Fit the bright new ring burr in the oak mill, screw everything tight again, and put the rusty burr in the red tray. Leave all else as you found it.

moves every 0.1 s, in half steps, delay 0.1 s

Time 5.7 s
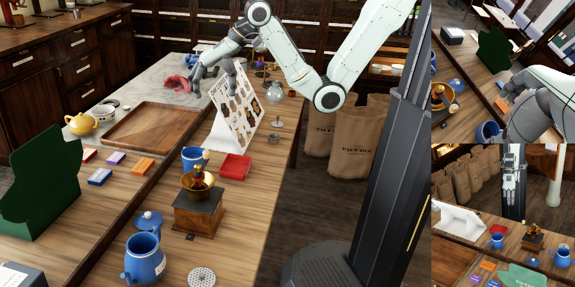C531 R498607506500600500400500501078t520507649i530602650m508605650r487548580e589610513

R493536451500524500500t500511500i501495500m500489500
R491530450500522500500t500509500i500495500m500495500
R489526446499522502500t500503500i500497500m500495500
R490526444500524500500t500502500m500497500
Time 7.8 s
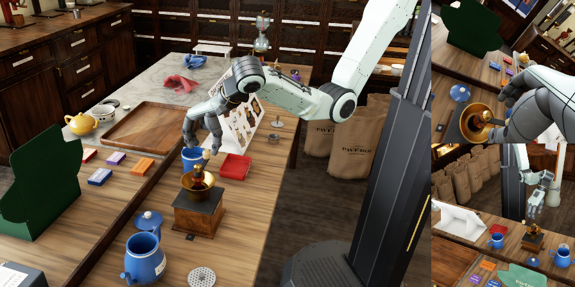C531 R491629467500600500423500563051t520521649i530591650m508590650r487548580e585605490

R483524503500534500500t500504500i500498500m500498500
R483524503500534500500t501514497i500494499m500494498r500500497
R485524504500534500500t499500500i500499500m500499500r500500499
R490528503500534500500t500498500r500500501
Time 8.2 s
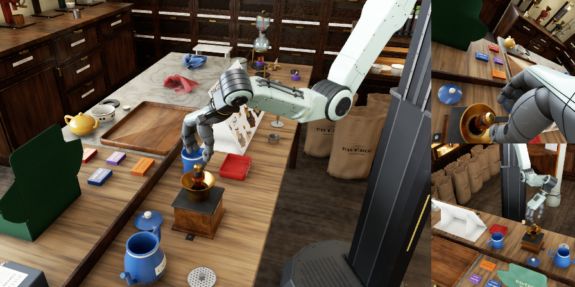C531 R487635467500600500442500581035t520531648i530586649m508585649r487548579e579601486

R496528502500534500500m500503501r500500502
R498528499500534500500r500500501
R500528500500534500500t500499500
R500526500500526500500
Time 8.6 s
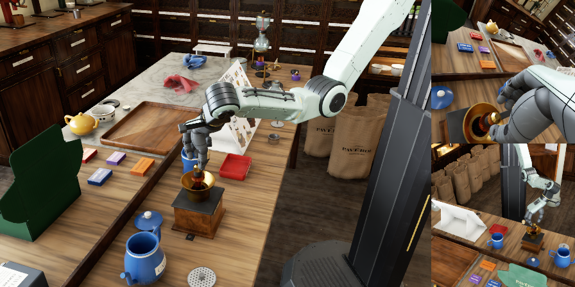C531 R486641468500600500465500594042t520526648i530587650m508587650r487548580e574596483

R500522500500516500500
R500512500
hold
hold
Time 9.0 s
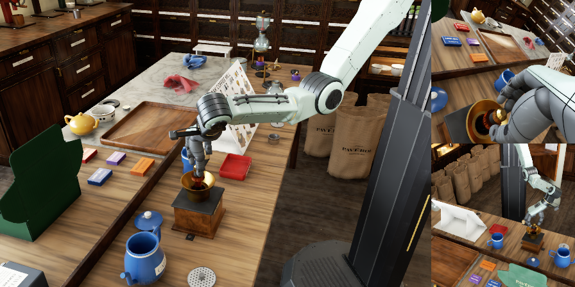C531 R486645468500600500475500597042t520526648i530587650m508587650r487548580e572595482

R500502500t500501500i500499500m500498500
R499502502t500504500i500495500m500495500
R499502502
R499502502500498500500t500504500i500495500m500495500
